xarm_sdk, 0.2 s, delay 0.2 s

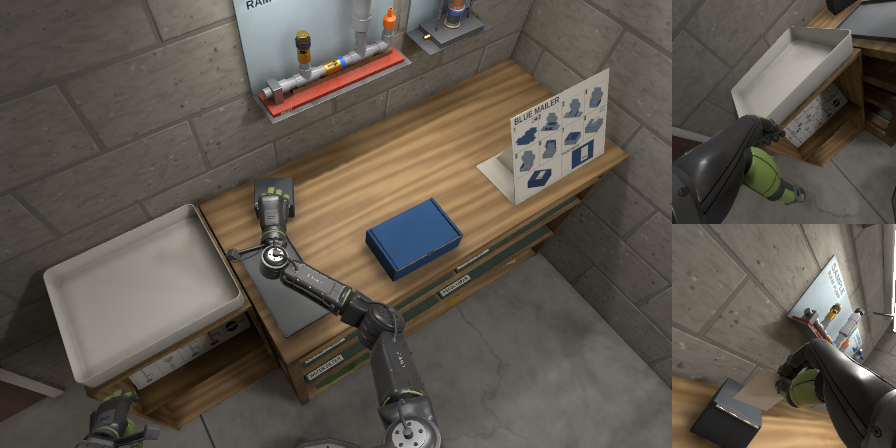R 744 -274 977, 65 -34 -68, 61 -29 74, 0, tips 15 43 123, 22 53 125, 4 56 125, -12 52 121, -28 52 109. L 416 238 913, -6 1 -100, -98 17 6, 83, tips 15 2 125, 21 -96 125, 4 -95 125, -12 -96 121, -28 -97 106. Base. Camera 73 -73 1990, 44 -27 -86, -52 -85 0
right.set_servo_cartesian([744.3, -274.4, 976.5, 132.6, 1.1, 63.6])
right.set_gripper_position(0)
right.move_thumb(15.1, 42.7, 123.1)
right.move_index(21.8, 52.8, 125.3)
right.move_middle(4.2, 55.6, 125.2)
right.move_ring(-12.0, 52.1, 121.1)
right.move_little(-27.6, 51.7, 109.3)
left.set_servo_cartesian([415.8, 238.3, 912.9, 176.7, -0.2, -99.5])
left.set_gripper_position(731)
left.move_thumb(14.6, 1.9, 124.6)
left.move_index(21.2, -96.1, 125.2)
left.move_middle(4.3, -95.2, 125.1)
left.move_ring(-12.3, -96.5, 121.3)
left.move_little(-27.9, -97.2, 106.0)
base.move(0.0, 0.0, 0.0)

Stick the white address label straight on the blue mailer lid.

right.set_servo_cartesian([743.2, -278.5, 976.1, 132.7, 0.9, 63.6])
right.move_thumb(15.3, 50.7, 120.1)
right.move_index(20.6, 45.8, 122.6)
right.move_middle(4.3, 52.8, 124.0)
right.move_ring(-12.3, 51.5, 120.5)
right.move_little(-27.7, 51.6, 109.3)
left.set_servo_cartesian([414.7, 234.6, 914.3, 176.8, 0.0, -99.5])
left.set_gripper_position(730)
left.move_thumb(14.6, 2.2, 124.5)
left.move_index(21.5, -95.3, 125.5)
left.move_middle(4.4, -95.4, 125.1)
left.move_ring(-12.4, -95.7, 121.6)
left.move_little(-28.2, -97.4, 106.4)
base.move(-16.9, -60.9, 0.2)
